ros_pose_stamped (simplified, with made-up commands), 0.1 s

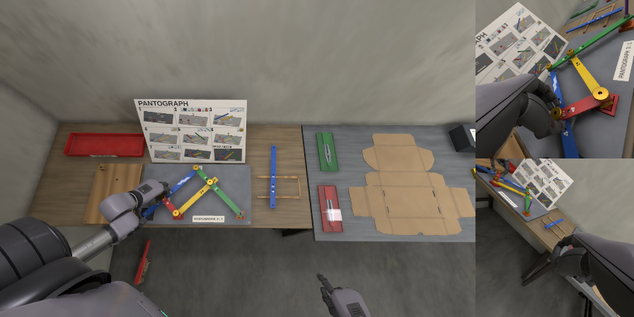R 251 -270 166, 0 0 -100, 70 71 0, 0, tips 33 78 95, 26 110 121, 5 40 64, -11 37 59, -27 36 54. L 190 394 48, 0 0 -100, -100 1 0, 28, tips 15 -25 125, 22 -69 126, 5 -68 126, -11 -40 65, -27 -38 59. Base. Head 35 68. Camera 207 33 939, 31 22 -93, 57 -82 0
right_pose: {position: {x: 0.2510, y: -0.2702, z: 0.1661}, orientation: {x: -0.380, y: -0.925, z: -0.001, w: 0.001}}
right_gripper: {position: 0.0000}
right_thumb: {thumb_x: 0.0332, thumb_y: 0.0780, thumb_z: 0.0950}
right_index: {index_x: 0.0265, index_y: 0.1103, index_z: 0.1212}
right_middle: {middle_x: 0.0050, middle_y: 0.0398, middle_z: 0.0641}
right_ring: {ring_x: -0.0112, ring_y: 0.0370, ring_z: 0.0587}
right_little: {little_x: -0.0268, little_y: 0.0362, little_z: 0.0544}
left_pose: {position: {x: 0.1905, y: 0.3945, z: 0.0481}, orientation: {x: -0.703, y: 0.712, z: 0.002, w: 0.001}}
left_gripper: {position: 0.0284}
left_thumb: {thumb_x: 0.0145, thumb_y: -0.0248, thumb_z: 0.1246}
left_index: {index_x: 0.0224, index_y: -0.0687, index_z: 0.1256}
left_middle: {middle_x: 0.0050, middle_y: -0.0679, middle_z: 0.1255}
left_ring: {ring_x: -0.0113, ring_y: -0.0398, ring_z: 0.0655}
left_little: {little_x: -0.0270, little_y: -0.0376, little_z: 0.0592}
base: {forward: 0.0000, left: 0.0000, turn_left: 0.000}
head: {pan: 0.611, tilt: 1.185}

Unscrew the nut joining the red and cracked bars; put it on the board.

right_pose: {position: {x: 0.2510, y: -0.2698, z: 0.1661}, orientation: {x: -0.380, y: -0.925, z: 0.000, w: 0.000}}
right_thumb: {thumb_x: 0.0329, thumb_y: 0.0781, thumb_z: 0.0944}
right_index: {index_x: 0.0263, index_y: 0.1104, index_z: 0.1212}
right_middle: {middle_x: 0.0050, middle_y: 0.0400, middle_z: 0.0647}
right_ring: {ring_x: -0.0111, ring_y: 0.0371, ring_z: 0.0586}
right_little: {little_x: -0.0266, little_y: 0.0362, little_z: 0.0544}
left_pose: {position: {x: 0.1898, y: 0.3947, z: 0.0492}, orientation: {x: -0.580, y: 0.815, z: 0.002, w: -0.001}}
left_gripper: {position: 0.0285}
left_thumb: {thumb_x: 0.0146, thumb_y: -0.0249, thumb_z: 0.1246}
left_index: {index_x: 0.0225, index_y: -0.0686, index_z: 0.1256}
left_middle: {middle_x: 0.0050, middle_y: -0.0678, middle_z: 0.1256}
left_ring: {ring_x: -0.0116, ring_y: -0.0400, ring_z: 0.0648}
left_little: {little_x: -0.0271, little_y: -0.0377, little_z: 0.0591}
